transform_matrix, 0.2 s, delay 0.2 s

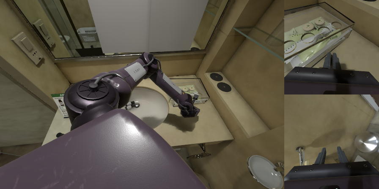R 297 -256 887, 77 -28 -58, -61 -4 -79, 36. L 619 213 824, 71 23 -66, 30 -95 0, 6. Base. Head 57 52. Camera 94 63 1495, 33 51 -79, 84 -55 0
right matrix: -0.203 -0.608 0.767 0.297 -0.958 -0.036 -0.283 -0.256 0.200 -0.793 -0.575 0.887; gripper: 0.036
left matrix: 0.630 0.305 0.715 0.619 0.200 -0.952 0.230 0.213 0.751 -0.002 -0.660 0.824; gripper: 0.006
base: 0.000 0.000 0.000
head: 0.993 0.909

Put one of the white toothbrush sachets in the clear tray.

left matrix: 0.628 0.306 0.716 0.638 0.200 -0.952 0.232 0.241 0.752 -0.003 -0.659 0.824; gripper: 0.008
